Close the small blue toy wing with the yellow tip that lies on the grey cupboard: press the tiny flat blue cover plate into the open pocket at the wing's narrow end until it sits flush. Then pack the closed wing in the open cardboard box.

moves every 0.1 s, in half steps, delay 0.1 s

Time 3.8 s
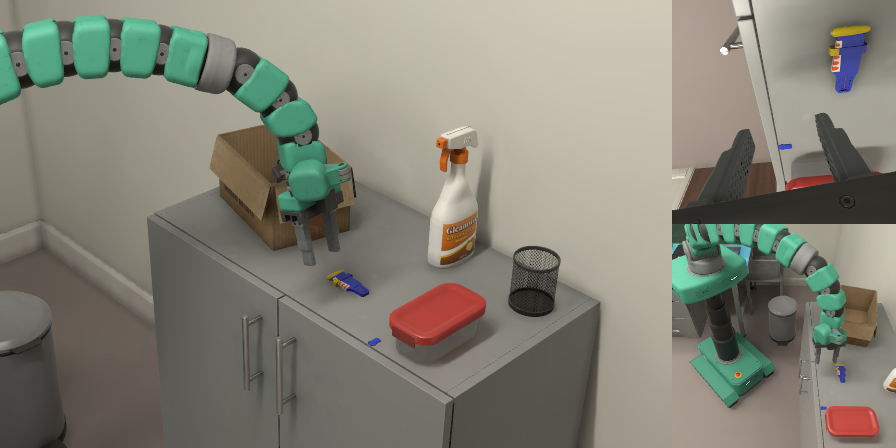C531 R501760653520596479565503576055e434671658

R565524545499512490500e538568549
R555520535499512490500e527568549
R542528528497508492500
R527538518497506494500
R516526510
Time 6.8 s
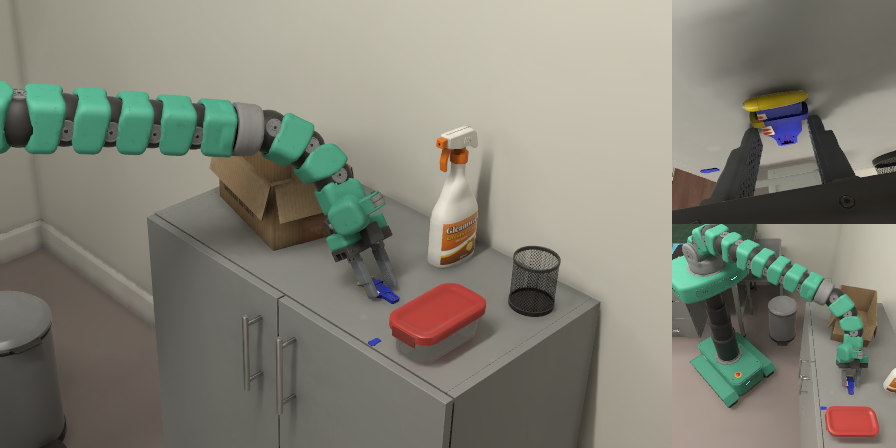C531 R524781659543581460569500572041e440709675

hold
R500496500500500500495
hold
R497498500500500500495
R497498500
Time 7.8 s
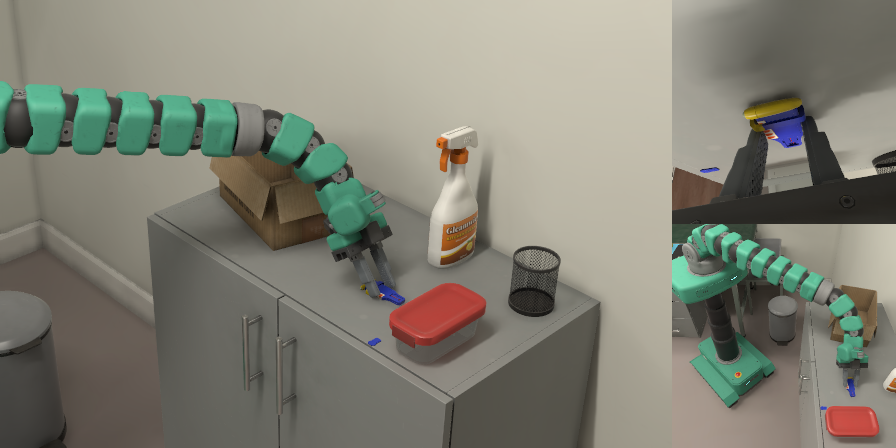C531 R525781659543581460569500573031e440709675

R493474496500480500500
R489470494501468499500
R483482494501458501500e484432445
R480488492501452501500e482446434
R477492489503446503500e480446438
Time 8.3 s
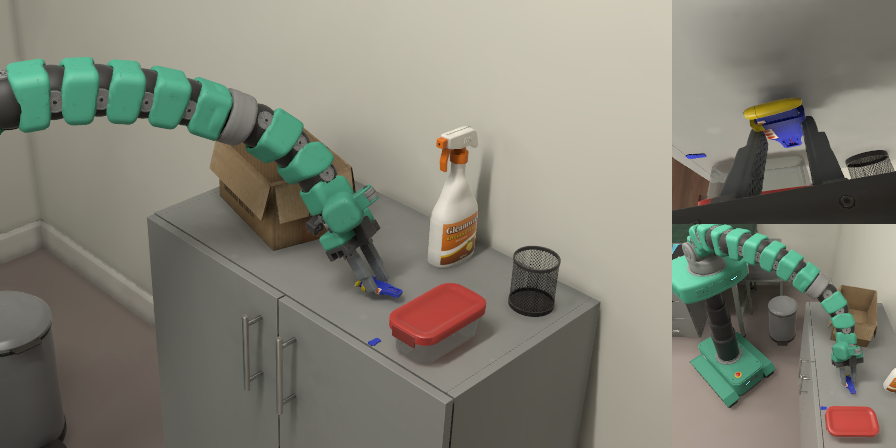C531 R521778657553580473544501590031e436692665

R477492492503446503500e487448451
R482494493503454500500e490464456
R482496496503460500500e490478456
R483496494503462500500e493486453
R487494496503464500500e491492452
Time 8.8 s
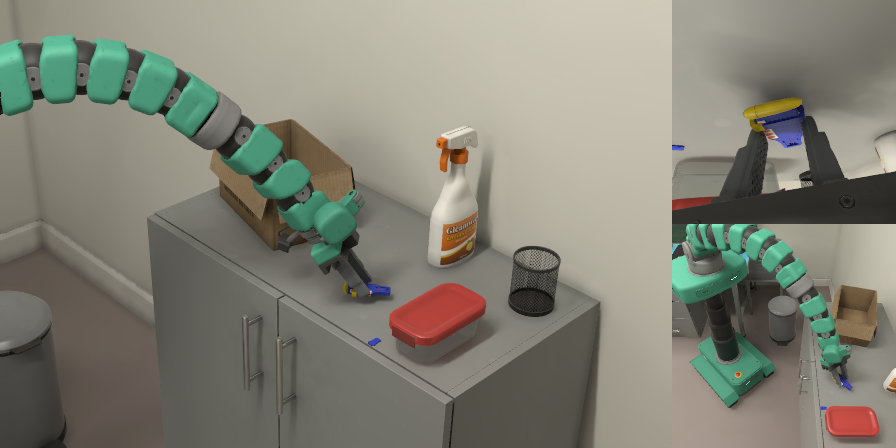C531 R516778655559581497504500600031e433683653

R487496496500468500500
R490504499501472499500
R493512501503478500500
R496512504504486499500e493526467
R499510504
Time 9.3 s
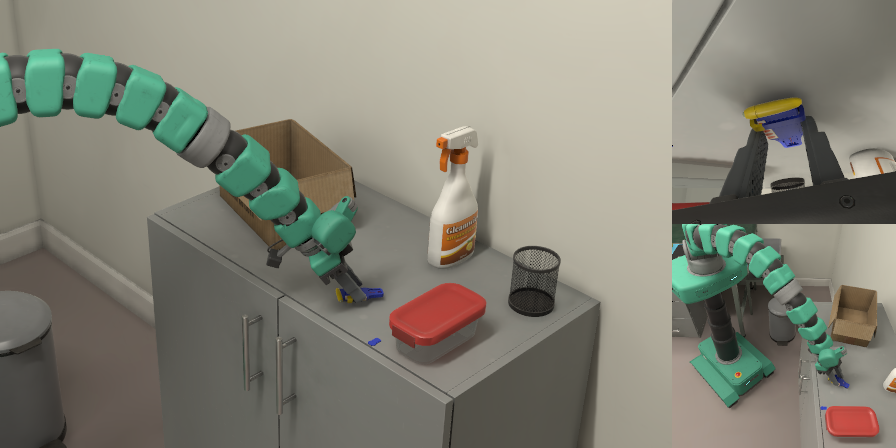C531 R513780655558581510483500599031e430687643

R500504500
R499498501500498500500
R499496501500498500515
R500496500500500500500
hold
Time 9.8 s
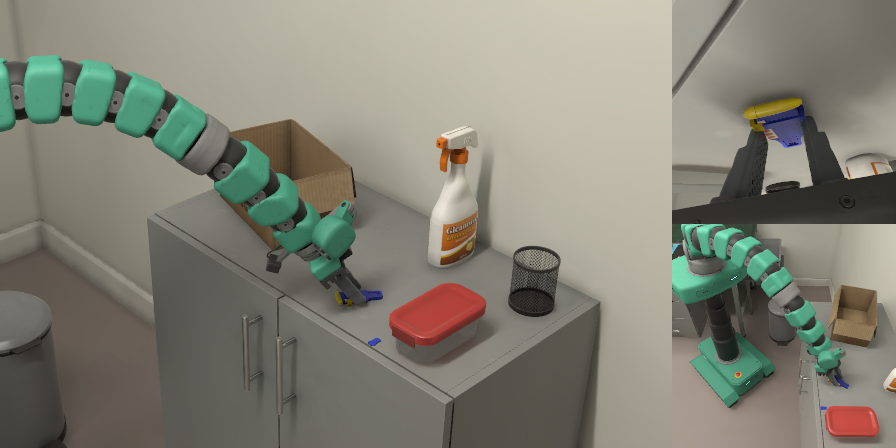C531 R513781654558581511482500598046e430688642

hold
hold
hold
R497470500
R497444494500498500496
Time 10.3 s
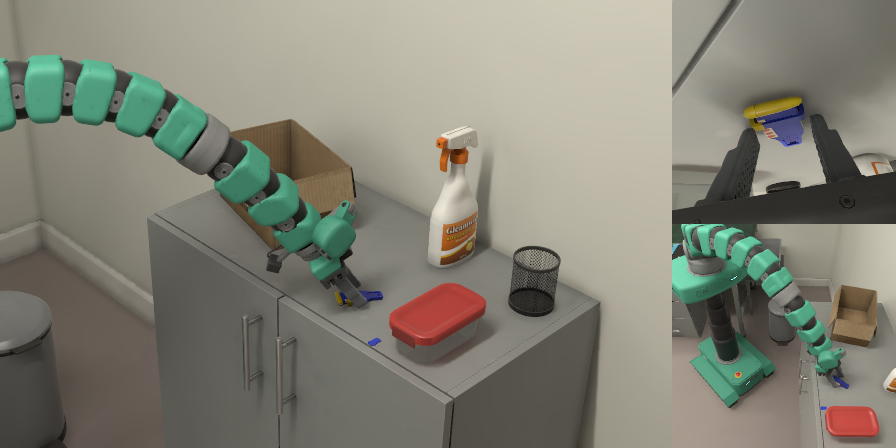C531 R513779655558581511482500598046e430686643

R499438470500488500500e483470458
R500450446499476501495e486484424
R499460428500468503500e484498397
R493468417501462501500e484518371
R494476407504458501500e487536357
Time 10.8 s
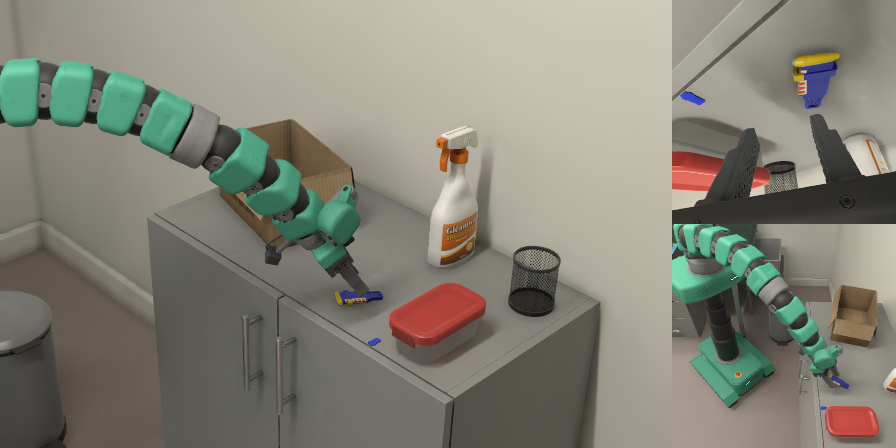C531 R512767640553582520462502593044e426682624

R494478401504458501500e489548359
R496484402503460500495
R494492404503460500500
R494512426503470500495
R496534456501484499500
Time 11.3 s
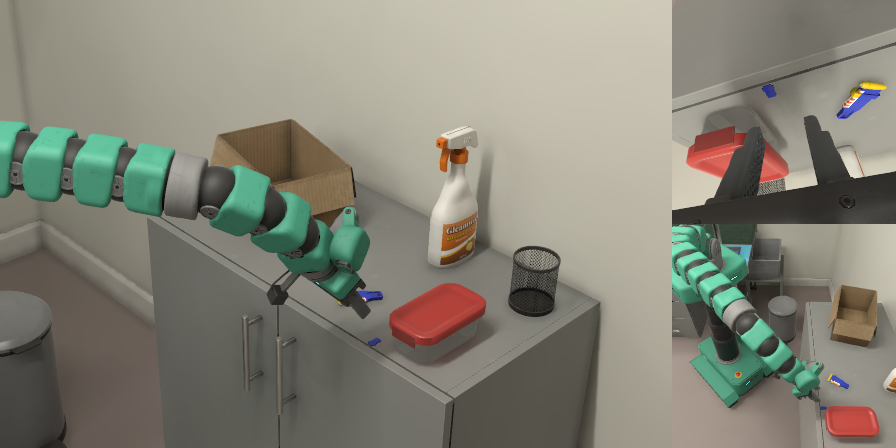C531 R511766617542583537434500575031e425696595

R499532484
R497518497
R497502500500500500500
hold
R500496500500500500496
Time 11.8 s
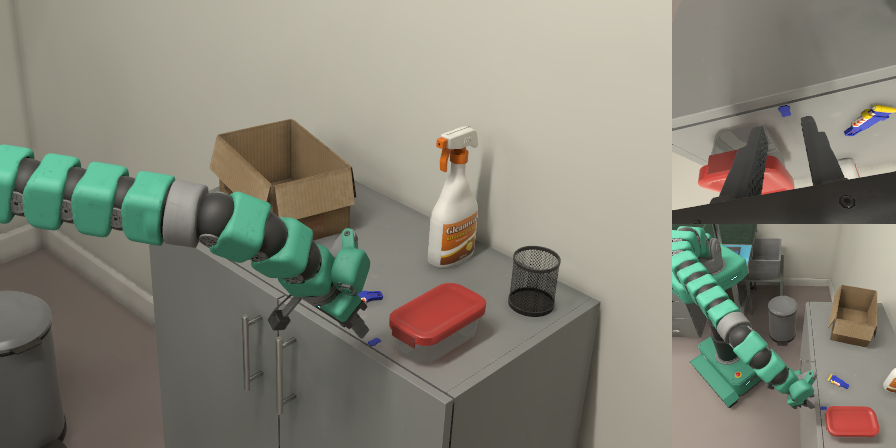C531 R511770615541583538431500573031e425701593

R507504507e511504508
R518518518500498500497e525510523
R528530528e534522531
R533532530
R528534528e531526537
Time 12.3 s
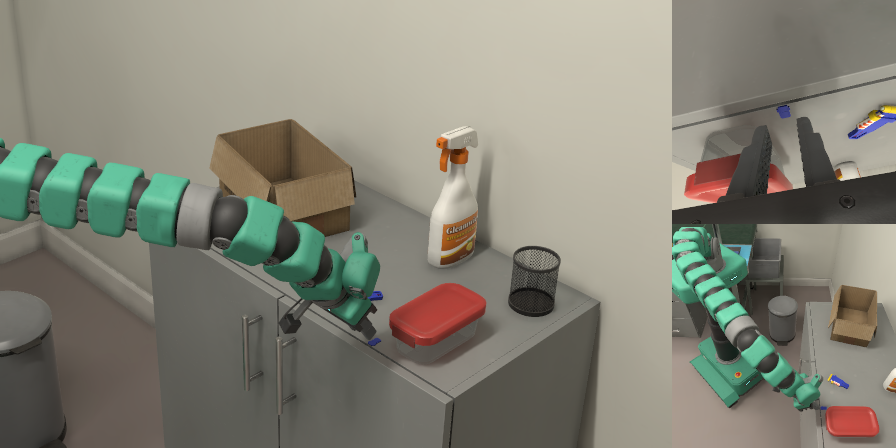C531 R516776620540583539431500572024e431706598

R524526524499500499500
R516518516e521510527
R507516504499500499497e513502516
R501506499e510490510
R497506497e507496507
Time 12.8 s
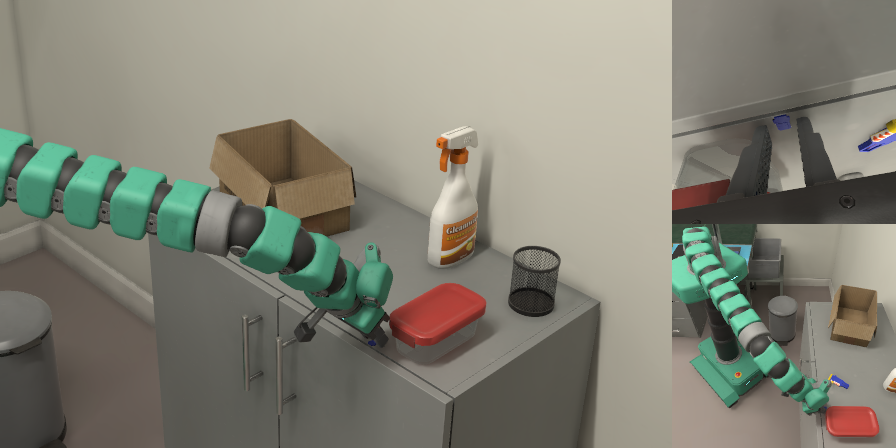C531 R520782623541583539430500572021e436709604

Re501496504
hold
hold
hold
hold
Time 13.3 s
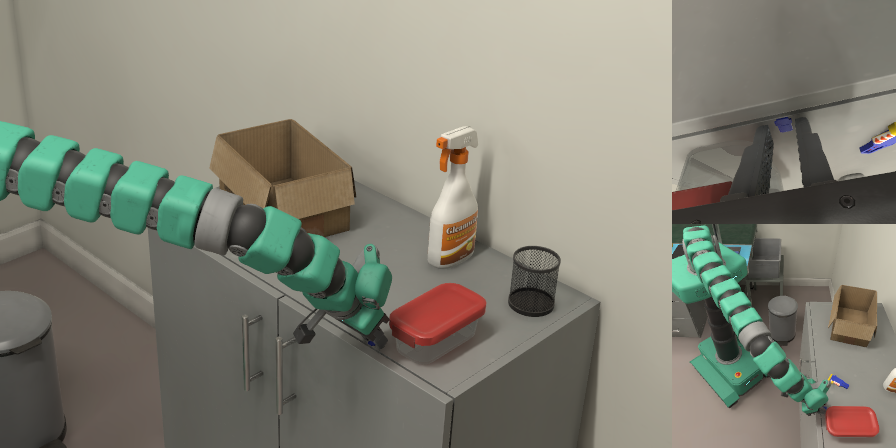C531 R520782623541583539430501572021e436707604

R499502501500500503496
R499500501
hold
R497498503500500500496
R497498503500500500496
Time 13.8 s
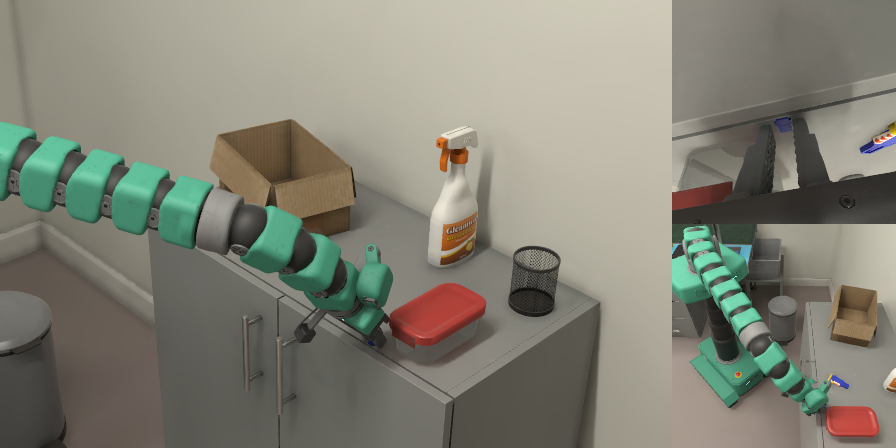C531 R520782623540583538430500572016e437708605

hold
R500498500500500500496
hold
hold
R500478508500504500500
R501458524500510500500
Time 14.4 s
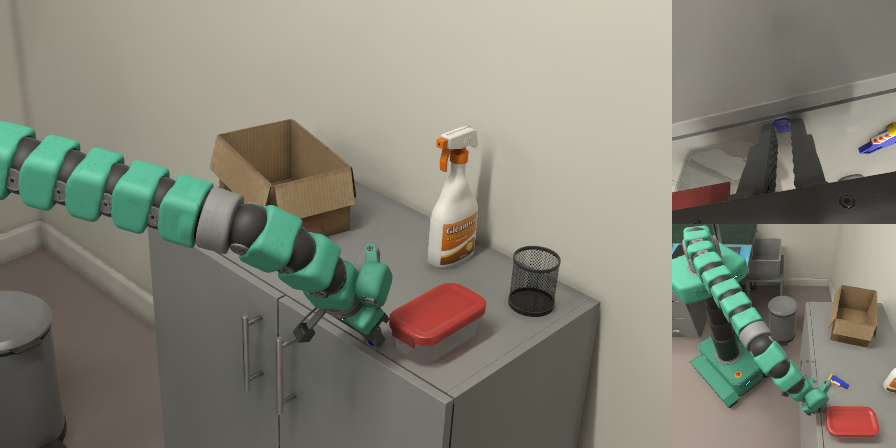C531 R520781624540583539431500572013e437706605

R503454551499524501500
R500474579499536504500e501428583
R500482593496542504500
R497488591494542503500
R499488586494540503500
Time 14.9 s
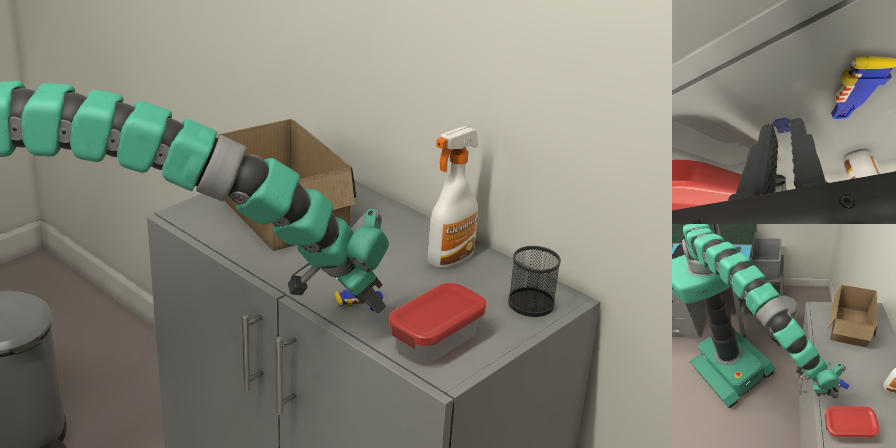C531 R521774643549584524456500590013e437687627

R497490576496536501500
R499494558496526501500
R499500541496518501500
R499502521499510501500
hold
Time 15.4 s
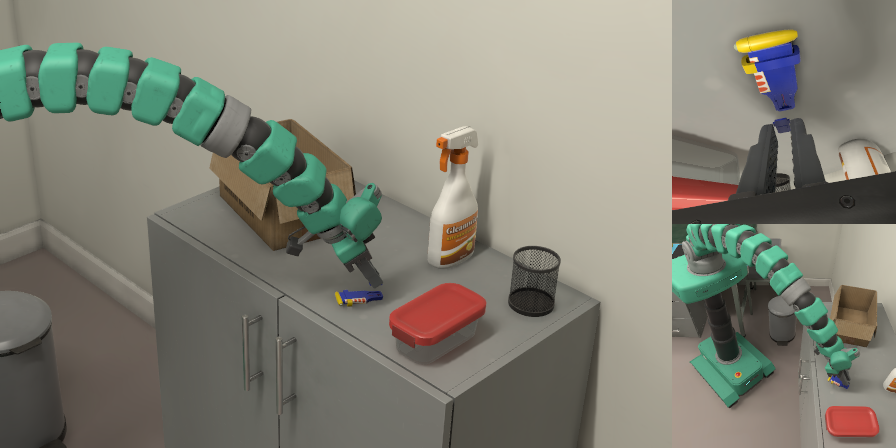C531 R521774656552585512477501597013e438683646

hold
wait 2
R499496501
R499506501
R496522501
R497528500501498501500
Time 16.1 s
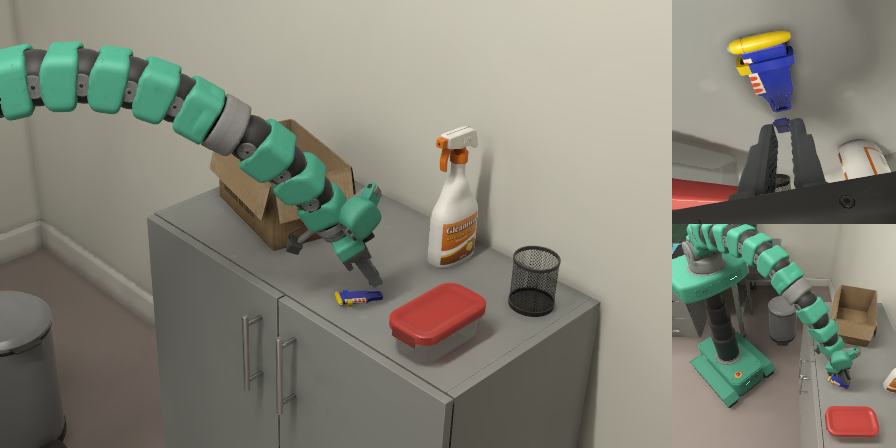C531 R521775657551585512477501597013e438685646

R497520500
R497510500
R499502501500500497500
R500500500
hold
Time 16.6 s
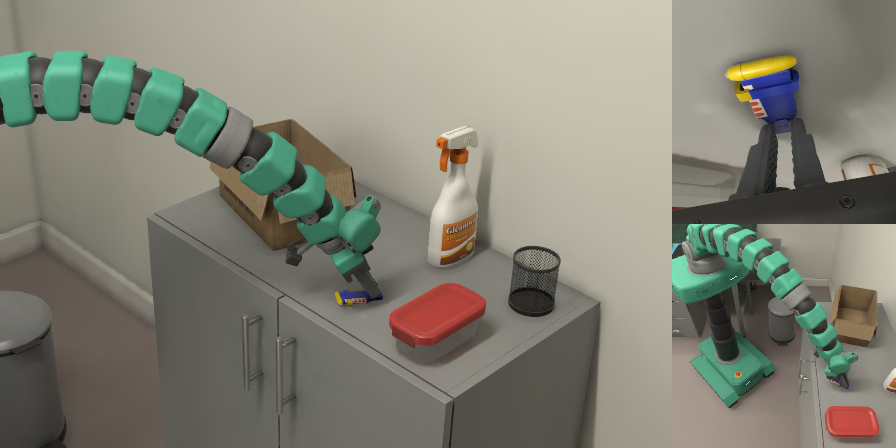C531 R520780657552585512476500597013e438688646

hold
R497500500500500500510
R497498500500500500503
hold
R500494500500500500496
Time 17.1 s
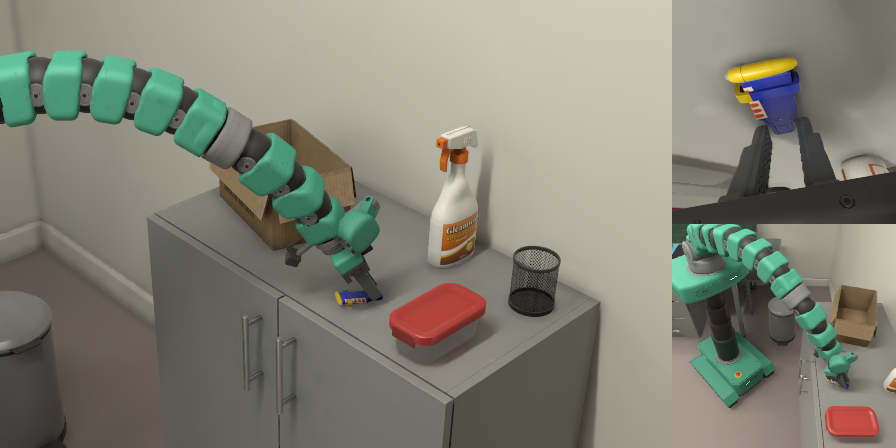C531 R520780657551585512476500597022e438688646

hold
R500494500500500500496
R504496501
R516494504
R516494504
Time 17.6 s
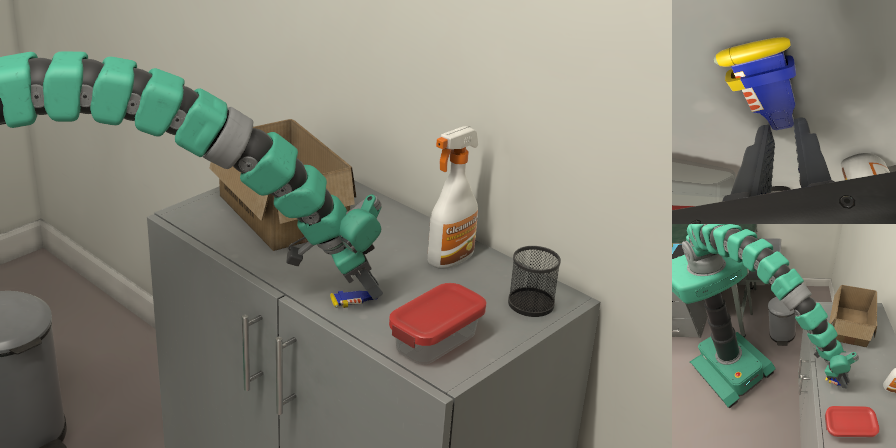C531 R522780657551585513476500597019e439689646

R510492501
R501496499
R499502499
R499504499
R499502499
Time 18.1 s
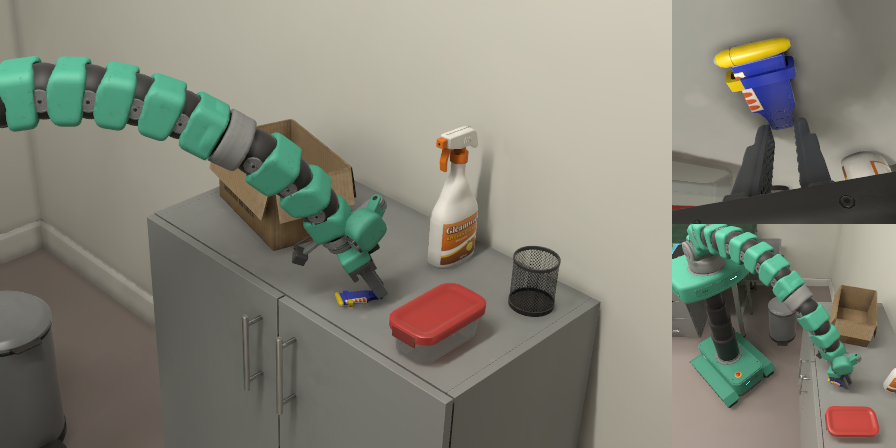C531 R523780657551585513476500597019e440690646

R500498500
R500490500
R493480499500500503510
R480474494499502504500
R470476490499502507529
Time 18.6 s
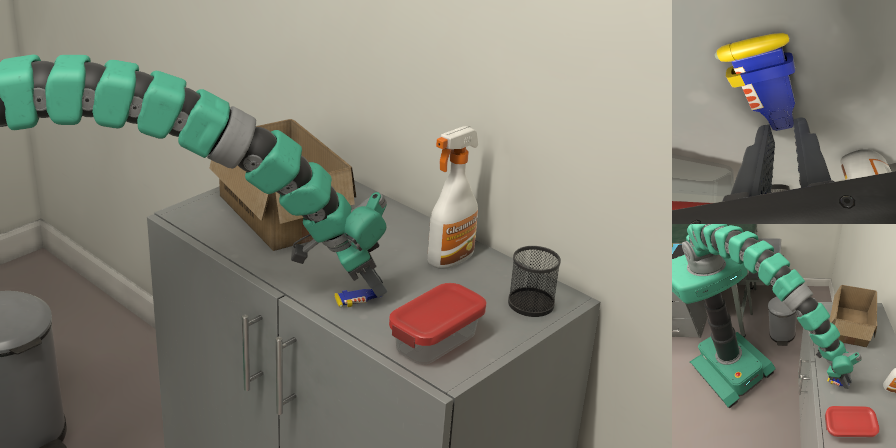C531 R521778657550586512476500597015e439687646

R465480490499502510500
R469490492499502510500
hold
hold
R499496499
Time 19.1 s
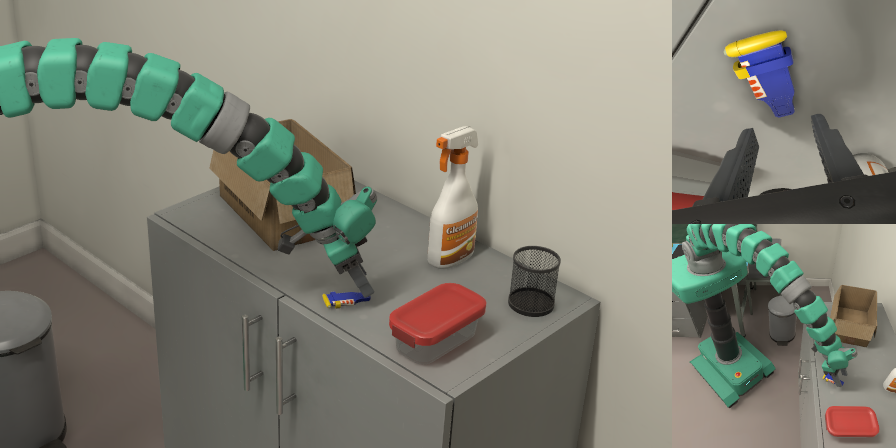C531 R516776655546588511478500597048e437681646

hold
R486502497500498500496
R466510494500492500500
R465518490500492500500
R479526493
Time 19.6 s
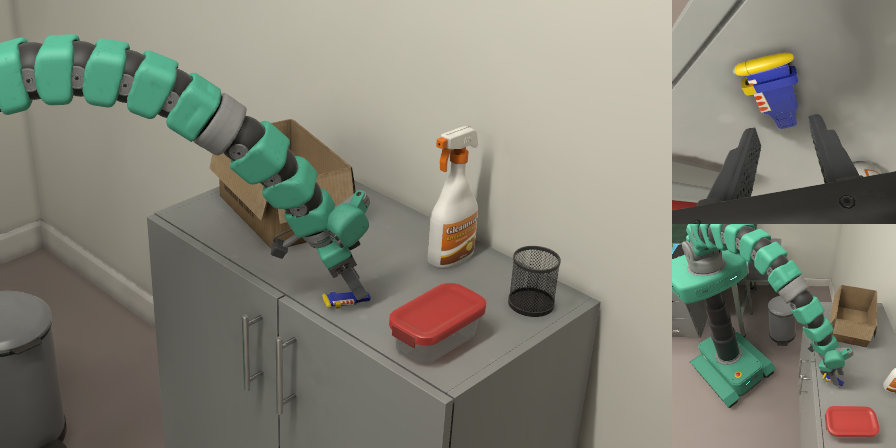C531 R511778654546588512474500597044e436680644

R492528500
hold
hold
hold
R499498501500500500495
hold
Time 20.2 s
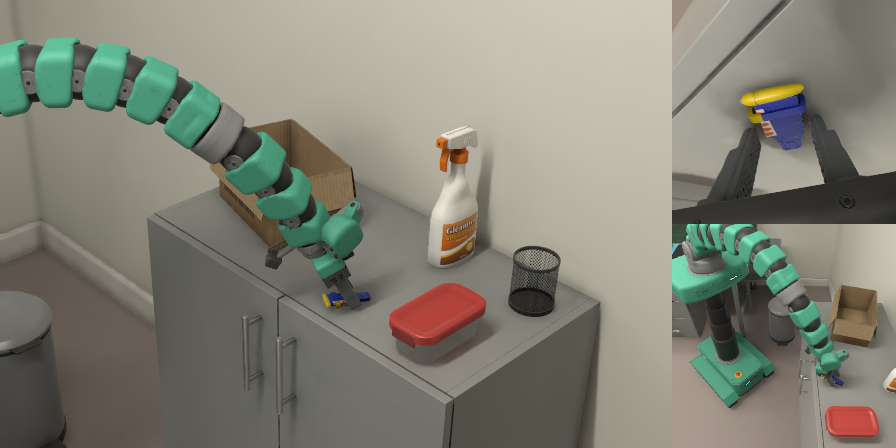C531 R510782654545588513474500596044e436683644

hold
R499496499499500499495
hold
R500496500500500500495
hold
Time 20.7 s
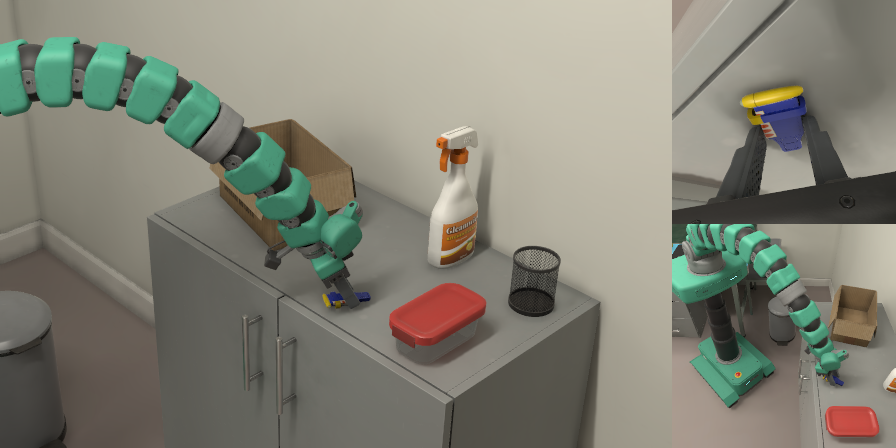C531 R510782654545588512473500596032e436683644

hold
R497496500
R497496500500500500495
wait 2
R500466500
R500432500
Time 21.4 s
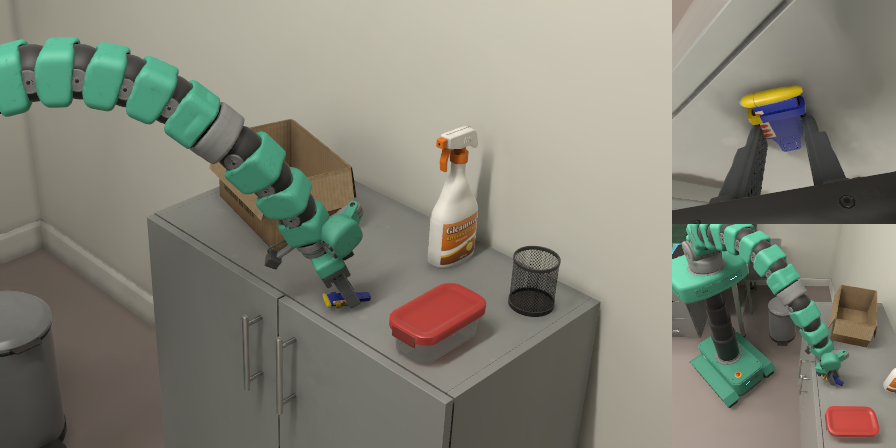C531 R510781654545589512473500596032e436681644

R497404500
R497394500
R499382501
R497386506501498501500
R492392523501490501500
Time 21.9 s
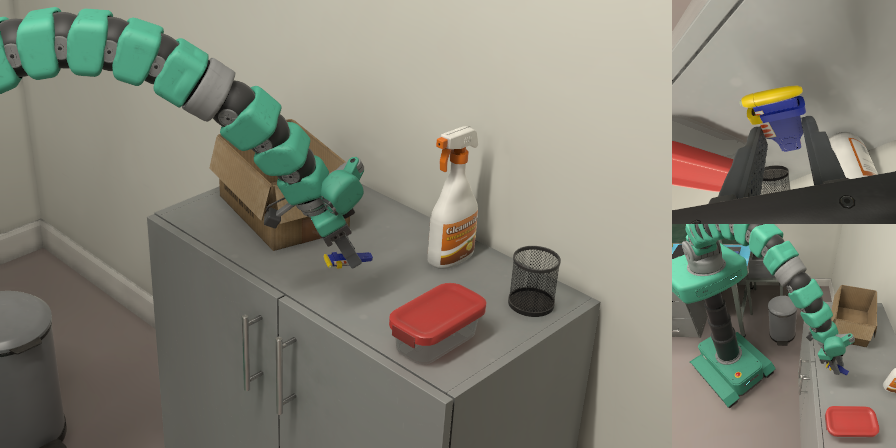C531 R510755654546588512474500596032e430660645

R482404544499478501500
R472434576499466501500
R462466600501456501500
R458490610501450501500
R453502612501448501500
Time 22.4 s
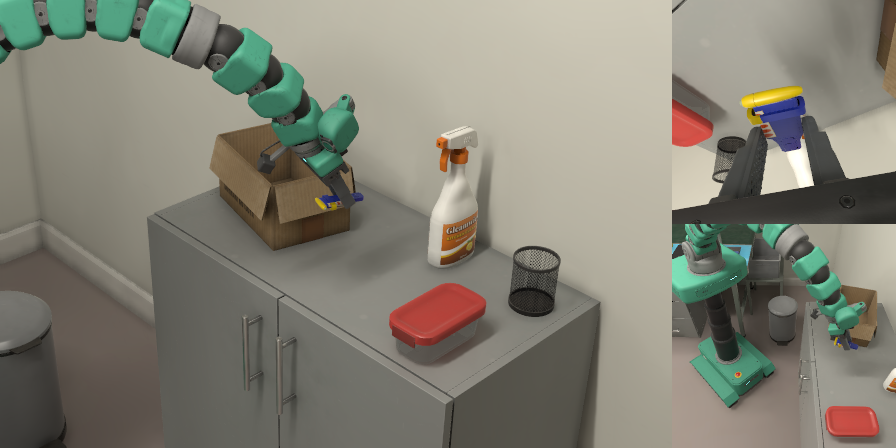C531 R504737671541588524448501586032e425648653

R453508612501448501500
R452508613501448501500
R452506613501448501500
R451506612501448501500
R451508612501446501500
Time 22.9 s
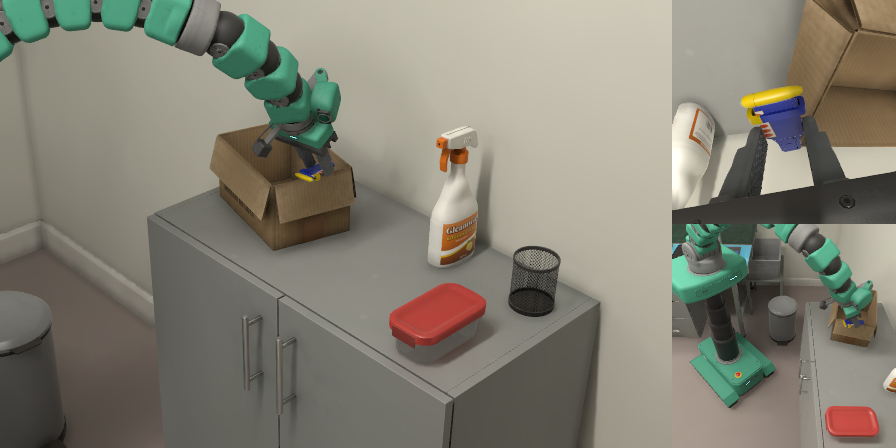C531 R492739701526588539415501553032e425650665

R452506610501446501500
R451504612501448501500
R451504609503450500500
R452504605503450500500
R456506598501454501500
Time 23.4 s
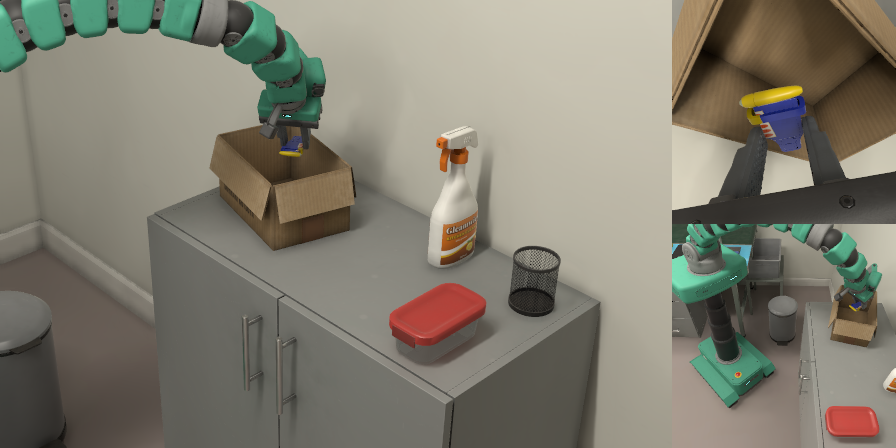C531 R480741730505589546400501509032e427658680

R465502583503460500500
R470506561504470501500
R482502535503482500500
R492500514501494501500
R497498500
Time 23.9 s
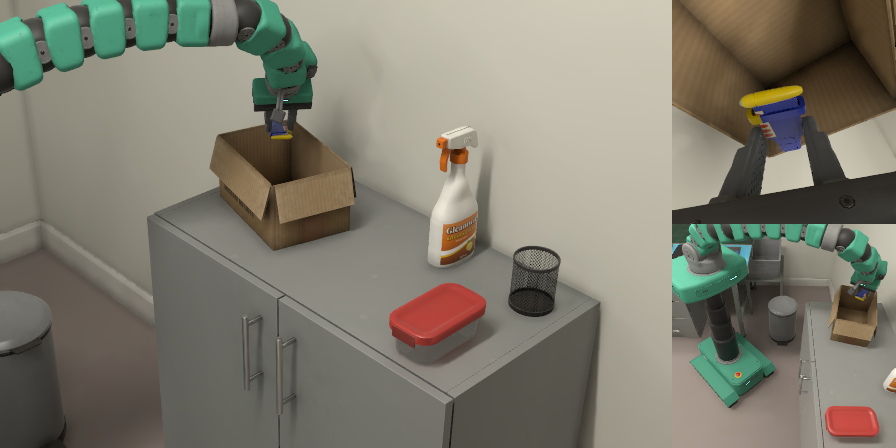C531 R474742746492589546402501482032e429666687

hold
hold
hold
hold
R497500500
hold
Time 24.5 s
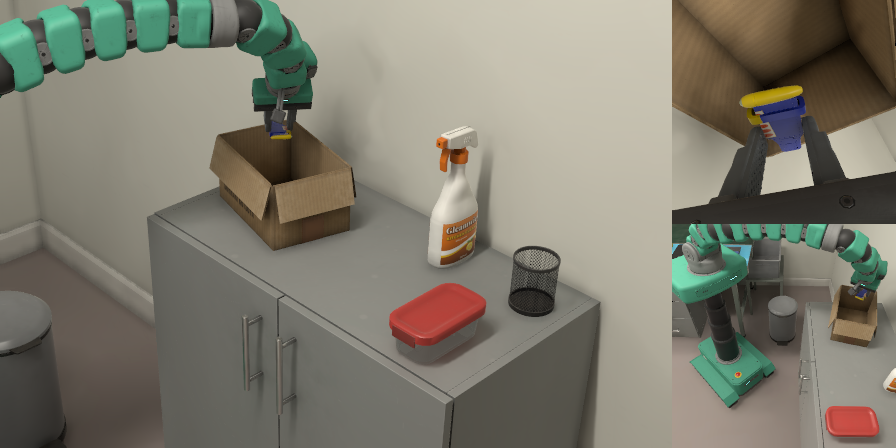C531 R473742746491588546402500482032e429666687

hold
R500496500
hold
R499512501
R497536500
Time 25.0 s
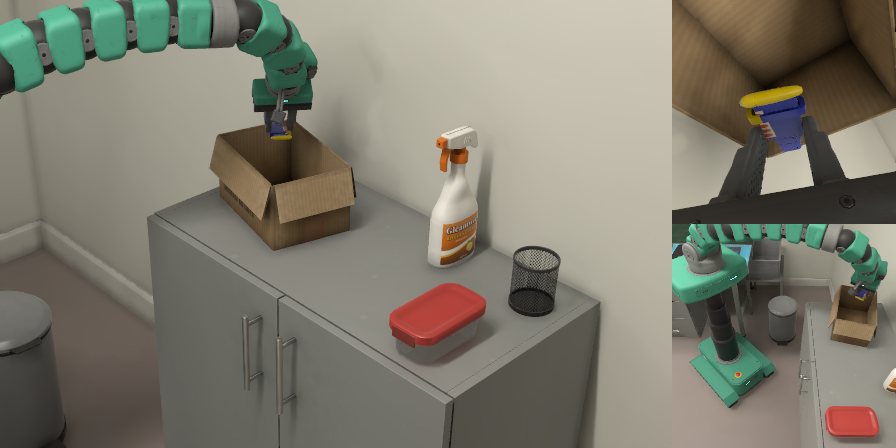C531 R473745746491588546402500482032e429667687

R497560500500498500500
R499574499
R497584500
R496588499
R496580501501498499500
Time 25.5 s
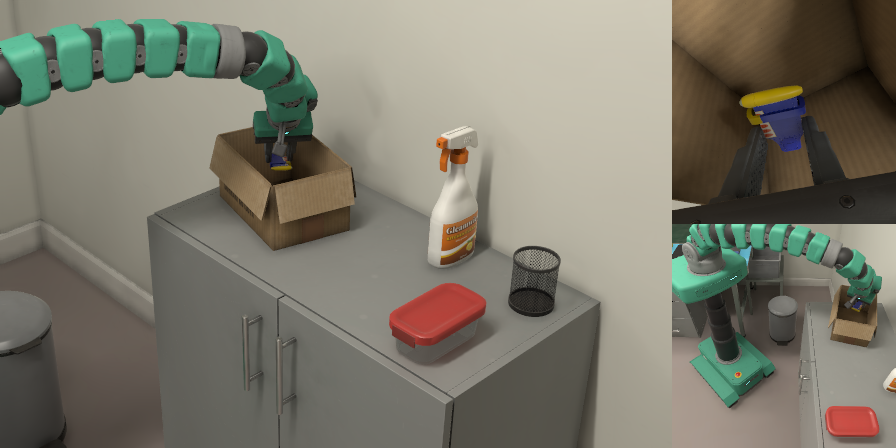C531 R473764746490588546402499481032e432682688

R497570500
R497558500
R497542500
R497526500500500497500
R499514499
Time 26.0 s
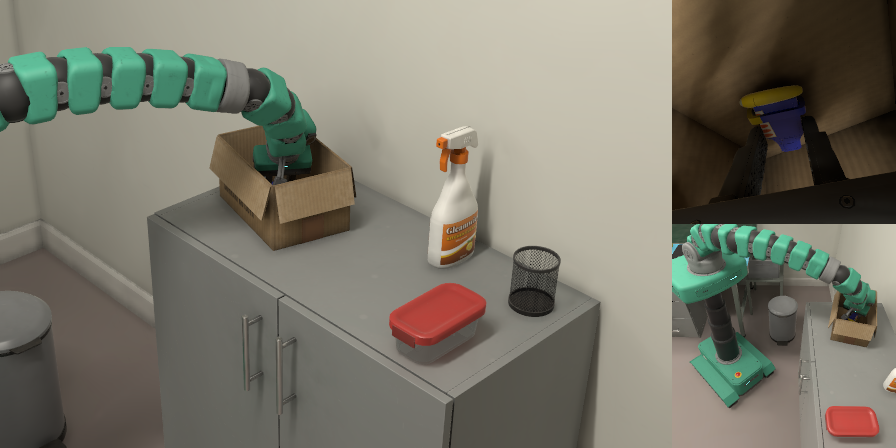C531 R473779746490588546402500480032e433693688

R500508500
R500504500
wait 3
R499500501
R499502501
hold
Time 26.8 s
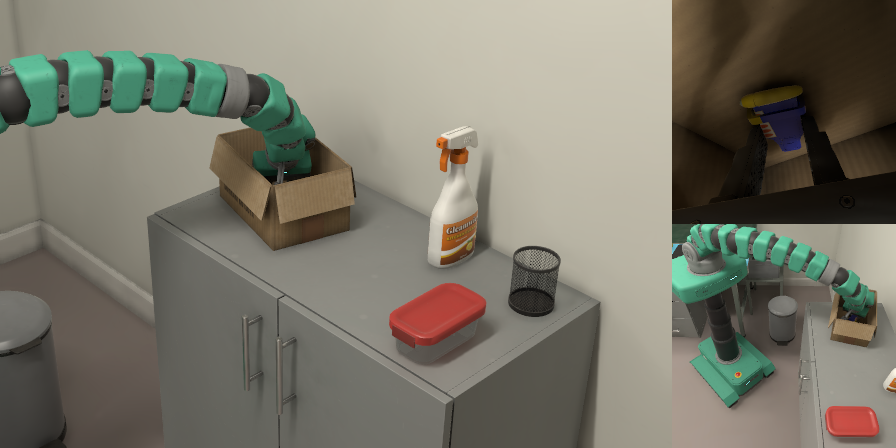C531 R473781746491588546402500480032e433695688

hold
hold
R499500499500500500510
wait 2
R499498501
R499494501
R499476501
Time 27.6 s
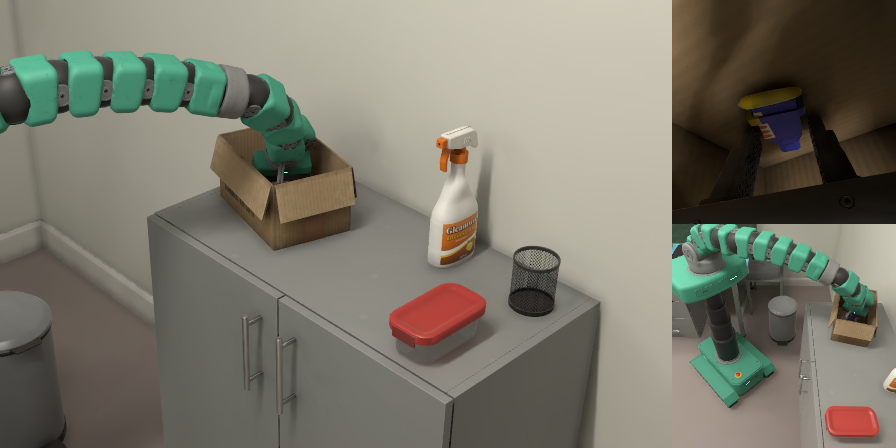C531 R473780746491588546402500480042e433694688

R499450499
R499420499
R500402500
R499396501
R497394500
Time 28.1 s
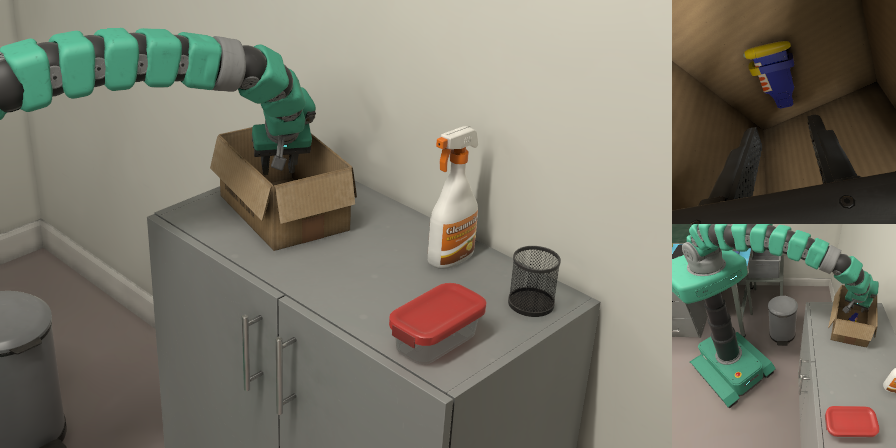C531 R473761746492588546402501480042e431679687

R497390497
R497396492
R500414469
R500438443
R503466432
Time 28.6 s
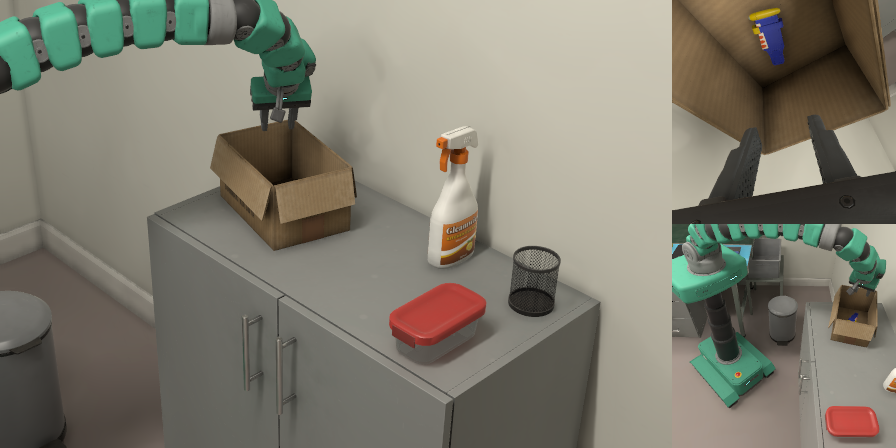C531 R473738739491588546402501480042e428661682

R504484439
R500496463
hold
hold
hold
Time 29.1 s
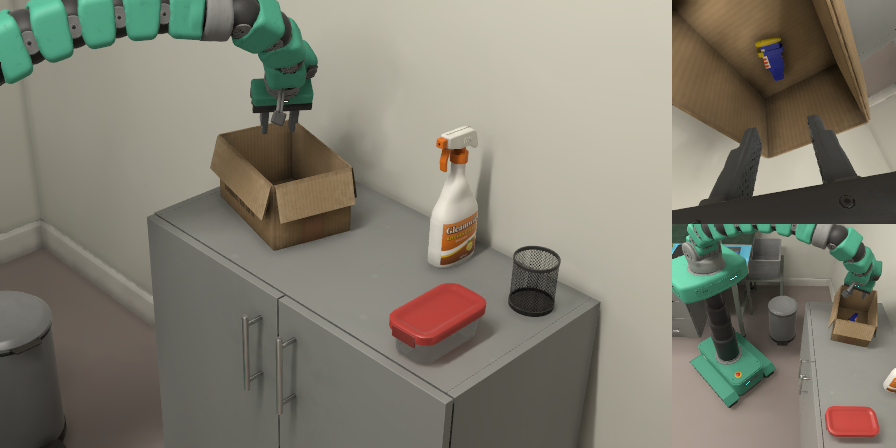C531 R474736731491588546402500480042e428658677

hold
hold
hold
hold
R499496499
